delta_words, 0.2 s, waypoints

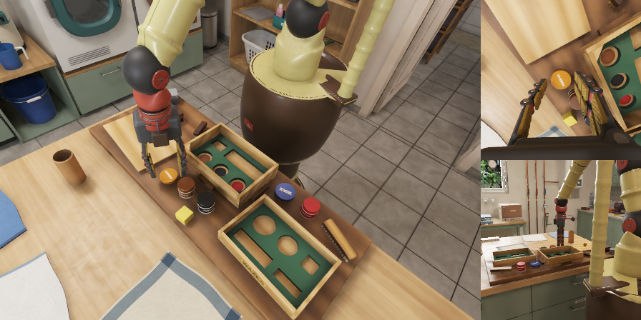R -146 552 438, 0 100 0, 96 0 29, 59. Camera 1505, 6 76 65, 100 -8 0

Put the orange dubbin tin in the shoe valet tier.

R left 1 down 13 near 1 tipleft 1
